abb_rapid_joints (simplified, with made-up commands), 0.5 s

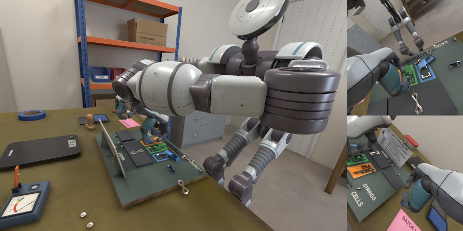R joints 98 67 -66 124 -119 62 -147, 679 -234 72, 0 0 -100, 91 42 0, 3, tips 24 41 133, 27 75 136, 9 54 93. L joints 120 25 -92 93 117 -93 -104, 638 -9 42, 7 0 -100, 99 15 7, 3, tips 24 -41 133, 27 -75 135, 9 -54 93. Torso joints 289. Base. Camera 918 526 357, -53 -79 -31, -84 53 9
T_ROB_R: MoveAbsJ [98.2,67.0,-66.3,123.7,-119.2,62.2,-146.7], v10, fine, tool0;
T_ROB_R: g_MoveTo 2.8;
T_ROB_R: Set_thumb [24.4,41.4,133.2];
T_ROB_R: Set_index [27.0,74.7,135.7];
T_ROB_R: Set_middle [8.7,54.5,92.9];
T_ROB_L: MoveAbsJ [119.9,25.1,-92.2,92.9,116.8,-93.0,-104.2], v10, fine, tool0;
T_ROB_L: g_MoveTo 3.2;
T_ROB_L: Set_thumb [24.3,-41.2,133.5];
T_ROB_L: Set_index [26.6,-75.4,135.4];
T_ROB_L: Set_middle [8.5,-54.2,93.0];
Set_torso [289.1];
Set_base [0.0,0.0,0.0];

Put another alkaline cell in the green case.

T_ROB_R: MoveAbsJ [98.1,66.9,-66.4,123.7,-119.3,62.2,-146.6], v10, fine, tool0;
T_ROB_R: g_MoveTo 2.7;
T_ROB_R: Set_thumb [24.4,41.7,133.2];
T_ROB_R: Set_index [26.9,74.9,135.8];
T_ROB_R: Set_middle [8.2,54.5,93.0];
T_ROB_L: MoveAbsJ [119.8,19.6,-90.9,86.0,121.2,-84.6,-88.8], v200, fine, tool0;
T_ROB_L: g_MoveTo 3.3;
T_ROB_L: Set_thumb [23.6,-41.2,133.5];
T_ROB_L: Set_index [26.5,-74.9,135.6];
T_ROB_L: Set_middle [8.5,-54.3,93.2];
